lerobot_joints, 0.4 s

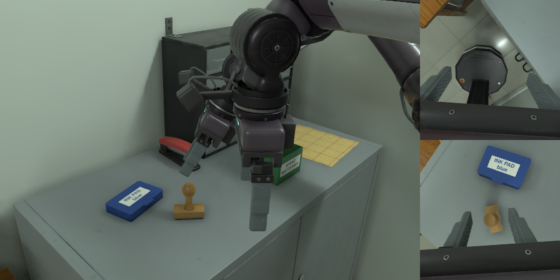R joints -27 129 35 117 -55 8 154, 537 -264 122, 49 5 -87, -8 -99 -10, 52. L joints 135 0 -106 81 -84 47 167, 441 -50 191, 0 0 -100, 0 -100 0, 110. Torso joints 649. Camera 512 392 482, -2 -90 -43, -100 2 2
{"right_j1.pos": -26.5, "right_j2.pos": 128.9, "right_j3.pos": 35.3, "right_j4.pos": 116.9, "right_j5.pos": -55.0, "right_j6.pos": 8.4, "right_j7.pos": 154.5, "right_grip.pos": 48, "left_j1.pos": 135.3, "left_j2.pos": 0.4, "left_j3.pos": -105.6, "left_j4.pos": 81.4, "left_j5.pos": -83.7, "left_j6.pos": 46.8, "left_j7.pos": 167.2, "left_grip.pos": 100, "t1.pos": 649.5}

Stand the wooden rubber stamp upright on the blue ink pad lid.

{"right_j1.pos": -23.2, "right_j2.pos": 130.2, "right_j3.pos": 35.3, "right_j4.pos": 122.1, "right_j5.pos": -58.5, "right_j6.pos": 8.5, "right_j7.pos": 152.9, "right_grip.pos": 53, "left_j1.pos": 135.3, "left_j2.pos": 0.4, "left_j3.pos": -105.6, "left_j4.pos": 81.3, "left_j5.pos": -83.7, "left_j6.pos": 46.8, "left_j7.pos": 167.1, "left_grip.pos": 100, "t1.pos": 649.5}
